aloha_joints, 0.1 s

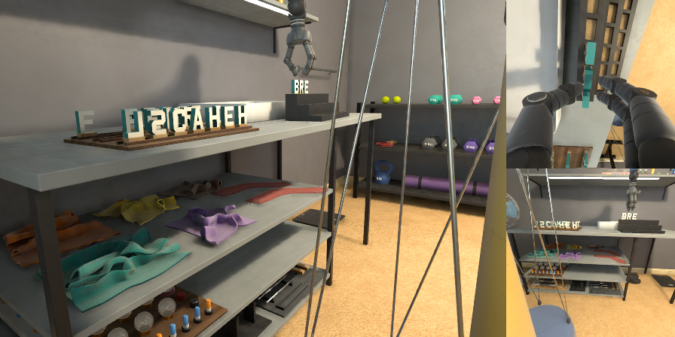R joints 98 63 -119 86 -72 5 -79, 721 -642 1014, -6 -3 -100, -98 -19 7, 24, tips 0 -24 177, 15 23 178, -15 22 178. Torso joints 902. Base. Camera -118 645 906, 64 -74 -21, -76 -65 -2
[1.714, 1.104, -2.082, 1.497, -1.262, 0.083, -1.379, 0.16, 0.000, -0.024, 0.177, 0.015, 0.023, 0.178, -0.015, 0.022, 0.178, 0.902, 0.000, 0.000, 0.000]

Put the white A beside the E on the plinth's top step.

[1.712, 1.081, -2.077, 1.617, -1.256, 0.055, -1.236, 0.16, 0.000, -0.024, 0.177, 0.015, 0.022, 0.178, -0.015, 0.022, 0.178, 0.905, 0.000, 0.000, -0.001]
